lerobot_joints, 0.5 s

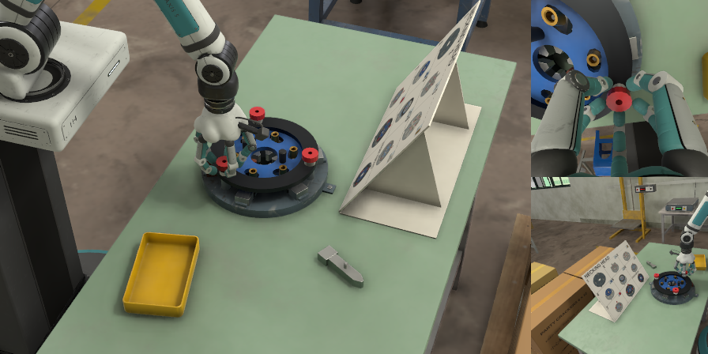R joints -8 20 133 0 27 166, 434 56 891, 0 0 -100, -93 -38 0, 40, tips 0 -29 147, 27 -9 146, 16 22 146, -17 23 146, -27 -9 147. Torso joints 698. Base. Camera 963 -1196 2108, -24 69 -68, 95 31 -2
{"j1.pos": -8.4, "j2.pos": 19.7, "j3.pos": 132.9, "j4.pos": -0.1, "j5.pos": 27.2, "j6.pos": 166.4, "grip.pos": 25, "thumb_x.pos": 0.0, "thumb_y.pos": -28.5, "thumb_z.pos": 146.8, "index_x.pos": 26.8, "index_y.pos": -8.7, "index_z.pos": 146.2, "middle_x.pos": 16.2, "middle_y.pos": 22.5, "middle_z.pos": 146.3, "ring_x.pos": -16.7, "ring_y.pos": 22.6, "ring_z.pos": 146.3, "little_x.pos": -26.9, "little_y.pos": -9.0, "little_z.pos": 146.7, "t1.pos": 698.4, "forward.pos": 0.0, "left.pos": 0.0, "turn_left.pos": 0.0}

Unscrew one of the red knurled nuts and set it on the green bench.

{"j1.pos": -8.4, "j2.pos": 19.7, "j3.pos": 132.9, "j4.pos": -0.3, "j5.pos": 27.3, "j6.pos": 149.1, "grip.pos": 18, "thumb_x.pos": 0.0, "thumb_y.pos": -21.3, "thumb_z.pos": 146.8, "index_x.pos": 21.9, "index_y.pos": -7.4, "index_z.pos": 146.3, "middle_x.pos": 13.0, "middle_y.pos": 17.5, "middle_z.pos": 146.3, "ring_x.pos": -13.0, "ring_y.pos": 18.3, "ring_z.pos": 146.3, "little_x.pos": -20.5, "little_y.pos": -6.5, "little_z.pos": 146.8, "t1.pos": 698.4, "forward.pos": -0.1, "left.pos": 0.1, "turn_left.pos": 0.0}
